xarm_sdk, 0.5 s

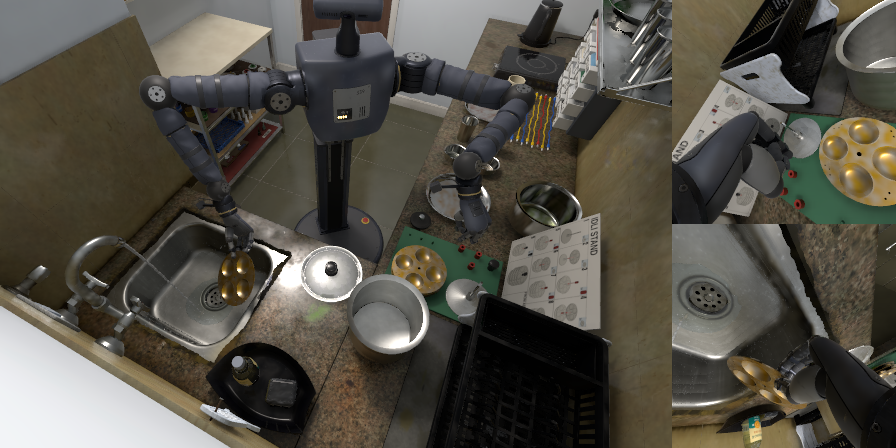R 383 -466 66, 92 -22 -32, -15 56 -82, 0, tips 15 41 124, 21 52 125, 4 51 124, -12 50 121, -28 51 109. L 585 206 205, 0 0 -100, -100 -9 0, 0, tips 21 -44 80, 18 -48 125, 6 -44 75, -10 -40 66, -22 -39 60. Base. Camera 1012 -303 1028, -56 16 -81, 26 96 1
right.set_servo_cartesian([383.3, -466.1, 66.2, -111.3, 28.7, -114.1])
right.set_gripper_position(0)
right.move_thumb(15.4, 40.9, 123.7)
right.move_index(21.4, 52.2, 124.8)
right.move_middle(3.8, 51.4, 124.0)
right.move_ring(-12.4, 50.5, 121.2)
right.move_little(-27.6, 50.5, 109.4)
left.set_servo_cartesian([585.2, 206.1, 204.8, 179.9, -0.1, -84.6])
left.set_gripper_position(0)
left.move_thumb(21.4, -43.9, 80.3)
left.move_index(17.5, -47.7, 124.5)
left.move_middle(6.0, -43.5, 74.5)
left.move_ring(-10.1, -40.0, 66.3)
left.move_little(-22.5, -38.9, 59.8)
base.move(0.0, 0.0, 0.0)

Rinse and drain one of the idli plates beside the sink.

right.set_servo_cartesian([358.3, -529.6, 43.4, -133.5, 30.0, -134.7])
right.move_thumb(15.4, 79.9, 100.7)
right.move_index(18.4, 27.8, 111.0)
right.move_middle(4.7, 42.9, 119.6)
right.move_ring(-12.3, 47.5, 119.6)
right.move_little(-27.6, 50.7, 109.4)
left.set_servo_cartesian([585.1, 206.3, 204.8, 179.9, -0.1, -84.6])
left.move_thumb(21.3, -44.0, 80.4)
left.move_index(17.2, -48.5, 124.4)
left.move_middle(5.8, -44.0, 74.0)
left.move_ring(-10.1, -40.0, 66.2)
left.move_little(-22.1, -38.9, 60.2)
base.move(-0.1, 0.0, 0.0)
